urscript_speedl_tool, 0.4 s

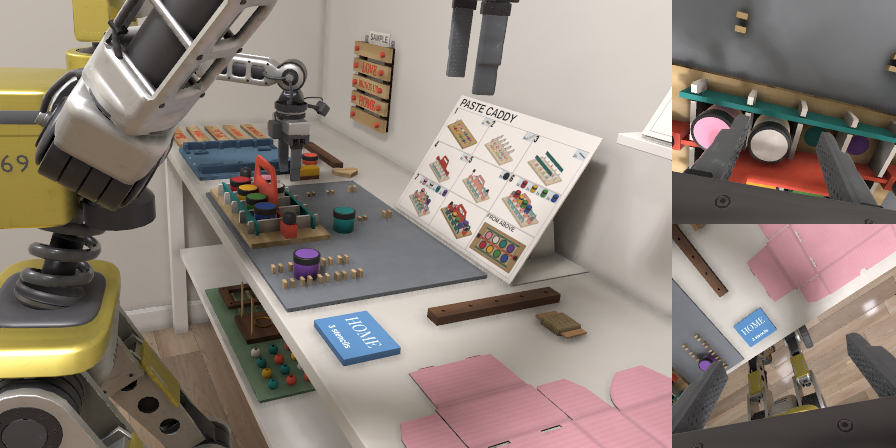R 146 80 647, 0 100 0, 4 0 -100, 110. L -83 389 1277, 0 100 1, 41 1 -91, 63. Base. Camera 487, 2 37 93, 100 -6 0

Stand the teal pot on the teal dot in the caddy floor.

speedl(in_tool([0.000, 0.000, 0.000, 0.00, 0.00, 0.00]), a=5) # right
rq_move(0) # right
speedl(in_tool([0.092, 0.206, 0.021, 0.00, 0.00, 0.00]), a=5) # left
rq_move(109) # left
set_base([0.000, 0.000, 0.000])
